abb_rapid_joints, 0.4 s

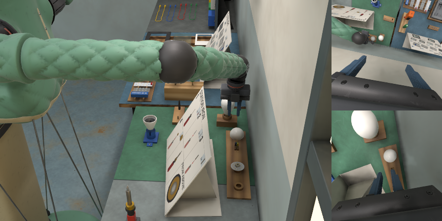R joints 92 4 -118 76 -81 63 -19, 818 162 148, 0 0 -100, 100 -4 0, 24. L joints 123 49 -108 89 110 -98 38, 822 362 639, 0 0 -100, 0 100 0, 110. Torso joints 809. Camera 718 -1155 1037, -11 82 -56, 99 10 -4
T_ROB_R: MoveAbsJ [92.2,4.4,-118.0,76.3,-80.9,63.1,-18.6], vmax, fine, tool0;
T_ROB_R: g_MoveTo 23.6;
T_ROB_L: MoveAbsJ [122.7,49.5,-107.6,89.2,110.1,-97.9,37.9], vmax, fine, tool0;
T_ROB_L: g_MoveTo 110.0;
Set_torso [809.2];

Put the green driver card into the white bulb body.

T_ROB_R: MoveAbsJ [89.2,7.4,-119.9,75.7,-83.2,60.2,-21.1], vmax, fine, tool0;
T_ROB_L: MoveAbsJ [122.7,49.6,-107.6,89.2,110.1,-97.9,37.7], vmax, fine, tool0;
